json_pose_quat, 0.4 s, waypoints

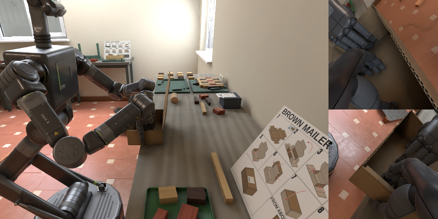R 435 -102 805, 2 -10 -100, -13 99 -10, 28, tips 15 27 124, 21 71 125, 4 69 124, -12 66 122, -28 67 109. L 443 46 797, 7 -1 -100, 1 100 -1, 68, tips 14 -5 124, 20 -88 125, 4 -89 125, -13 -89 122, -27 -89 109. Base. Camera 556 -932 1304, -2 92 -39, 100 1 -2
{"right": {"position": [0.435, -0.102, 0.805], "rotation": [0.006, -0.065, 0.997, -0.050], "gripper": 0.028, "thumb": [0.015, 0.027, 0.124], "index": [0.021, 0.071, 0.125], "middle": [0.004, 0.069, 0.124], "ring": [-0.012, 0.066, 0.122], "little": [-0.028, 0.067, 0.109]}, "left": {"position": [0.443, 0.046, 0.797], "rotation": [0.037, 0.002, 0.999, -0.005], "gripper": 0.068, "thumb": [0.014, -0.005, 0.124], "index": [0.020, -0.088, 0.125], "middle": [0.004, -0.089, 0.125], "ring": [-0.013, -0.089, 0.122], "little": [-0.027, -0.089, 0.109]}, "base": [0.000, 0.000, 0.000]}

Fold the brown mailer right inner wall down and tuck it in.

{"right": {"position": [0.434, -0.107, 0.801], "rotation": [0.004, -0.066, 0.996, -0.053], "gripper": 0.009, "thumb": [0.016, 0.048, 0.118], "index": [0.021, 0.055, 0.121], "middle": [0.004, 0.064, 0.123], "ring": [-0.012, 0.063, 0.121], "little": [-0.028, 0.068, 0.109]}, "left": {"position": [0.442, 0.047, 0.788], "rotation": [0.035, 0.002, 0.999, 0.000], "gripper": 0.067, "thumb": [0.015, -0.006, 0.124], "index": [0.021, -0.088, 0.126], "ring": [-0.013, -0.090, 0.122], "little": [-0.027, -0.091, 0.108]}}
